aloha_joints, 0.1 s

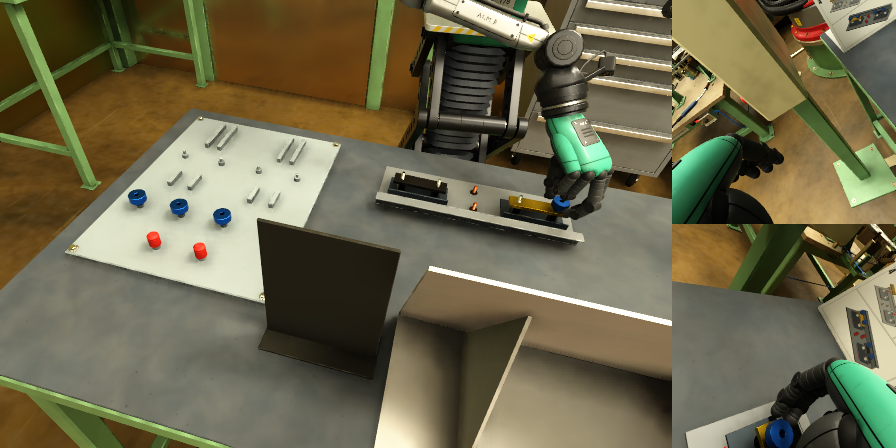R joints 82 21 -98 91 48 -53 53, 513 66 41, 0 -1 -100, 85 53 -1, 28, tips 15 25 124, 24 68 125, 6 68 125, -10 43 56, -22 42 52. L joints -4 45 51 123 63 -102 -4, 352 481 229, 0 0 -100, -100 0 0, 96, tips 15 12 123, 21 -106 124, 4 -106 125, -13 -107 122, -28 -104 102. Torso joints 284. Base. Camera 1056 -263 457, -72 -3 -69, -10 99 6
[-0.067, 0.793, 0.887, 2.138, 1.097, -1.779, -0.076, 1.00, 0.015, 0.012, 0.123, 0.021, -0.106, 0.124, 0.004, -0.106, 0.125, -0.013, -0.107, 0.122, -0.028, -0.104, 0.102, 1.432, 0.361, -1.705, 1.592, 0.841, -0.924, 0.923, 0.29, 0.015, 0.025, 0.124, 0.024, 0.068, 0.125, 0.006, 0.068, 0.125, -0.010, 0.043, 0.056, -0.022, 0.042, 0.052, 0.284, 0.000, 0.000, 0.000]

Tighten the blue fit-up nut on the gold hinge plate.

[-0.068, 0.793, 0.886, 2.138, 1.096, -1.778, -0.076, 1.00, 0.015, 0.012, 0.123, 0.021, -0.106, 0.124, 0.004, -0.106, 0.125, -0.013, -0.107, 0.122, -0.028, -0.104, 0.102, 1.487, 0.389, -1.757, 1.509, 1.234, -0.694, 0.317, 0.29, 0.015, 0.025, 0.125, 0.024, 0.068, 0.125, 0.006, 0.068, 0.125, -0.010, 0.041, 0.060, -0.022, 0.041, 0.055, 0.284, 0.000, 0.000, 0.000]
